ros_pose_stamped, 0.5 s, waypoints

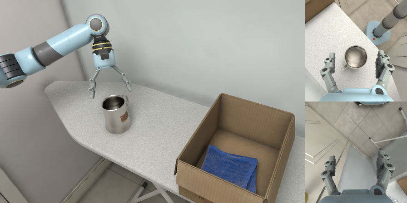R 516 -241 925, 0 0 -100, 0 100 0, 104. L 427 438 1026, -2 -54 -84, -100 -1 3, 104. Camera 463 -265 1568, 11 75 -65, 97 -21 -9
right_pose: {position: {x: 0.5159, y: -0.2410, z: 0.9252}, orientation: {x: 0.000, y: -1.000, z: 0.000, w: 0.000}}
right_gripper: {position: 0.1040}
left_pose: {position: {x: 0.4268, y: 0.4384, z: 1.0259}, orientation: {x: 0.685, y: -0.672, z: 0.191, w: 0.208}}
left_gripper: {position: 0.1037}

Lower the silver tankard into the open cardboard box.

right_pose: {position: {x: 0.5159, y: -0.2409, z: 0.9253}, orientation: {x: 0.000, y: -1.000, z: 0.000, w: 0.000}}
left_pose: {position: {x: 0.4245, y: 0.4334, z: 0.9528}, orientation: {x: 0.653, y: -0.705, z: 0.190, w: 0.202}}
left_gripper: {position: 0.1040}
